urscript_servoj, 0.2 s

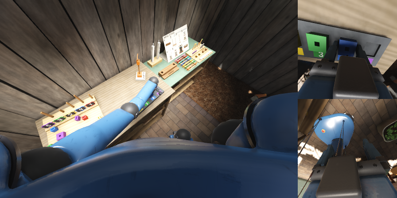R joints -9 -48 135 0 -86 9, 150 -205 856, 1 0 -100, 0 -100 0, 94. L joints -35 41 39 -9 -77 74, 580 -86 842, 13 10 -99, 60 -80 0, 60. Torso joints 741. Base. Camera 94 -9 1648, 47 -7 -88, -14 -99 0
servoj([-0.1593, -0.8405, 2.3497, 0.0000, -1.5037, 0.1603]) # right
rq_move(0) # right
servoj([-0.6036, 0.7166, 0.6725, -0.1648, -1.3403, 1.2837]) # left
rq_move(92) # left
set_torso([0.741])
set_base([0.000, 0.000, 0.0000])

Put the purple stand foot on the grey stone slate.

servoj([-0.1611, -0.8411, 2.3499, -0.0001, -1.5032, 0.1621]) # right
servoj([-0.6044, 0.6960, 0.7425, -0.1631, -1.3891, 1.2762]) # left
rq_move(76) # left
set_base([0.000, 0.000, 0.0001])
